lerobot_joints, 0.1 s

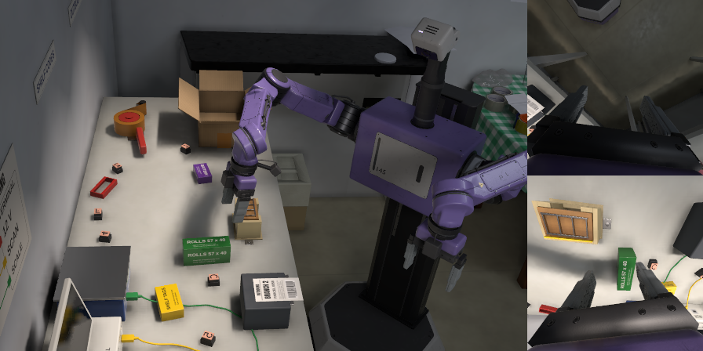R joints 125 33 60 76 -37 -103 94, 608 -235 993, 14 -9 -99, 46 89 -2, 72. L joints 153 31 29 83 -7 -103 52, 532 288 1057, 0 0 -100, 0 100 0, 94. Torso joints 639. Base. Camera 1563 587 1971, -66 -50 -57, -64 76 7
{"right_j1.pos": 124.6, "right_j2.pos": 33.4, "right_j3.pos": 60.4, "right_j4.pos": 75.7, "right_j5.pos": -37.2, "right_j6.pos": -103.5, "right_j7.pos": 94.5, "right_grip.pos": 77, "left_j1.pos": 152.7, "left_j2.pos": 31.5, "left_j3.pos": 28.8, "left_j4.pos": 82.7, "left_j5.pos": -6.9, "left_j6.pos": -103.0, "left_j7.pos": 52.2, "left_grip.pos": 100, "t1.pos": 639.5, "forward.pos": 0.0, "left.pos": 0.0, "turn_left.pos": 0.0}

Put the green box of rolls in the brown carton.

{"right_j1.pos": 117.7, "right_j2.pos": 25.6, "right_j3.pos": 58.9, "right_j4.pos": 59.7, "right_j5.pos": -40.8, "right_j6.pos": -98.9, "right_j7.pos": 92.2, "right_grip.pos": 77, "left_j1.pos": 152.6, "left_j2.pos": 31.5, "left_j3.pos": 28.8, "left_j4.pos": 82.6, "left_j5.pos": -6.9, "left_j6.pos": -103.0, "left_j7.pos": 52.2, "left_grip.pos": 100, "t1.pos": 639.6, "forward.pos": 0.0, "left.pos": 0.0, "turn_left.pos": 0.0}
